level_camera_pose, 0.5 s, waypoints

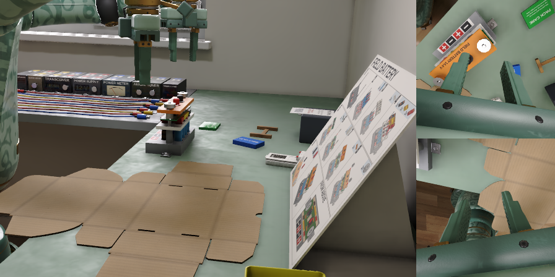R -126 147 992, 0 100 0, 29 0 -96, 44. L -60 137 1296, 0 100 -1, 89 1 46, 44. Base. Camera 352, 1 26 96, 100 -3 0
R469537498500600500529500404044 L485534574500600499589501546044 B500500500

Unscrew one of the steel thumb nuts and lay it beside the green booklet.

R468537498 L485554573500600499600500504044
